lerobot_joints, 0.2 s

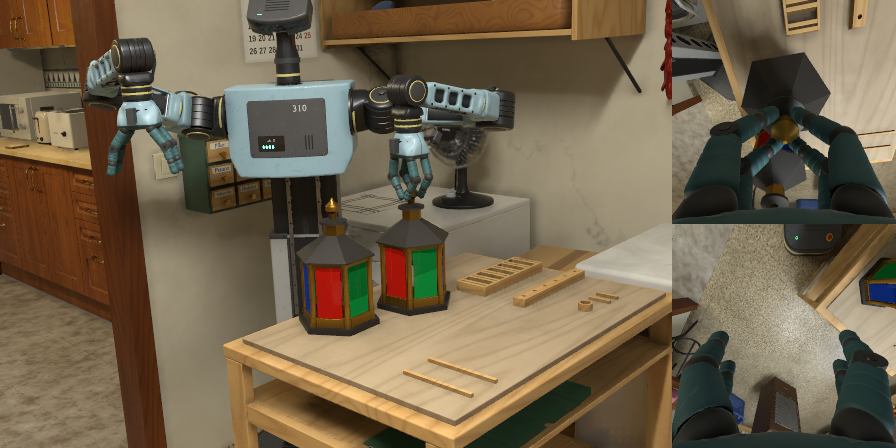R joints 116 39 -98 79 -72 102 130, 524 -219 374, 0 0 -100, 0 100 0, 112, tips 19 -66 131, 19 66 131, -19 66 131, -19 -66 131. L joints 53 84 -38 133 -82 103 90, 339 305 267, 0 0 -100, 75 66 0, 10, tips 19 13 131, 19 -13 131, -19 -7 131, -19 12 131. Torso joints 764. Base. Camera 2026 360 616, -96 -13 -24, -12 99 -6
{"right_j1.pos": 116.3, "right_j2.pos": 39.2, "right_j3.pos": -98.1, "right_j4.pos": 78.6, "right_j5.pos": -71.7, "right_j6.pos": 102.5, "right_j7.pos": 129.9, "right_grip.pos": 100, "right_thumb_x.pos": 18.6, "right_thumb_y.pos": -65.9, "right_thumb_z.pos": 131.2, "right_index_x.pos": 18.6, "right_index_y.pos": 65.7, "right_index_z.pos": 131.2, "right_middle_x.pos": -18.6, "right_middle_y.pos": 65.7, "right_middle_z.pos": 131.2, "right_ring_x.pos": -18.6, "right_ring_y.pos": -65.7, "right_ring_z.pos": 131.2, "left_j1.pos": 53.4, "left_j2.pos": 84.2, "left_j3.pos": -38.3, "left_j4.pos": 133.1, "left_j5.pos": -82.0, "left_j6.pos": 103.4, "left_j7.pos": 90.0, "left_grip.pos": 9, "left_thumb_x.pos": 18.5, "left_thumb_y.pos": 13.4, "left_thumb_z.pos": 130.9, "left_index_x.pos": 18.6, "left_index_y.pos": -12.7, "left_index_z.pos": 131.2, "left_middle_x.pos": -18.6, "left_middle_y.pos": -7.2, "left_middle_z.pos": 131.4, "left_ring_x.pos": -18.6, "left_ring_y.pos": 12.1, "left_ring_z.pos": 131.3, "t1.pos": 764.2, "forward.pos": 0.0, "left.pos": 0.0, "turn_left.pos": 0.0}

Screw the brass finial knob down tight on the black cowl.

{"right_j1.pos": 116.3, "right_j2.pos": 39.2, "right_j3.pos": -98.1, "right_j4.pos": 78.5, "right_j5.pos": -71.7, "right_j6.pos": 102.5, "right_j7.pos": 129.9, "right_grip.pos": 100, "right_thumb_x.pos": 18.6, "right_thumb_y.pos": -65.8, "right_thumb_z.pos": 131.2, "right_index_x.pos": 18.6, "right_index_y.pos": 65.7, "right_index_z.pos": 131.2, "right_middle_x.pos": -18.6, "right_middle_y.pos": 65.7, "right_middle_z.pos": 131.2, "right_ring_x.pos": -18.6, "right_ring_y.pos": -65.7, "right_ring_z.pos": 131.2, "left_j1.pos": 52.4, "left_j2.pos": 84.7, "left_j3.pos": -37.4, "left_j4.pos": 133.4, "left_j5.pos": -82.1, "left_j6.pos": 102.9, "left_j7.pos": 50.8, "left_grip.pos": 0, "left_thumb_x.pos": 18.5, "left_thumb_y.pos": 4.4, "left_thumb_z.pos": 126.9, "left_index_x.pos": 18.6, "left_index_y.pos": 2.3, "left_index_z.pos": 124.2, "left_middle_x.pos": -18.6, "left_middle_y.pos": 5.8, "left_middle_z.pos": 124.4, "left_ring_x.pos": -18.6, "left_ring_y.pos": -2.9, "left_ring_z.pos": 124.3, "t1.pos": 764.2, "forward.pos": 0.1, "left.pos": 0.0, "turn_left.pos": 0.0}
